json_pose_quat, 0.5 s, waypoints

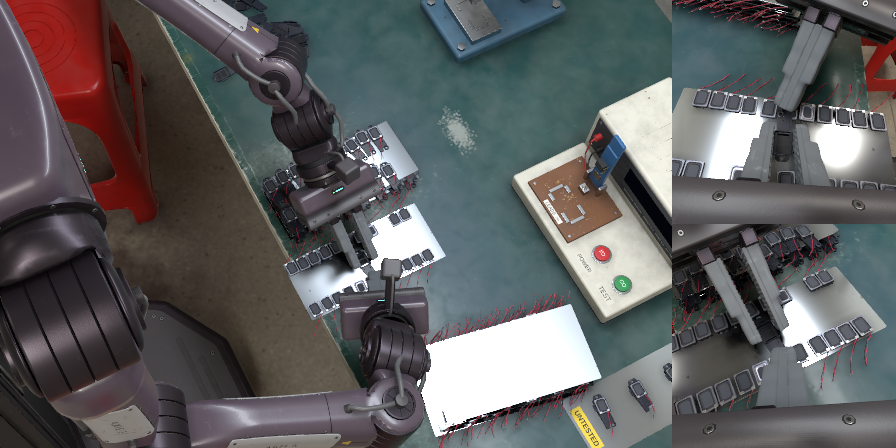R 436 -127 20, 29 68 -68, 92 -38 0, 0. L 437 -83 20, 4 -76 -65, -100 -5 0, 17. Camera 124 -583 1437, 20 36 -91, 89 -46 1
{"right": {"position": [0.436, -0.127, 0.020], "rotation": [0.222, -0.762, -0.508, -0.335], "gripper": 0.000}, "left": {"position": [0.437, -0.083, 0.020], "rotation": [0.288, 0.657, -0.626, 0.305], "gripper": 0.017}}

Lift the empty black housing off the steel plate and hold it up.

{"right": {"position": [0.436, -0.127, 0.019], "rotation": [0.221, -0.762, -0.509, -0.333]}, "left": {"position": [0.436, -0.071, 0.041], "gripper": 0.014}}
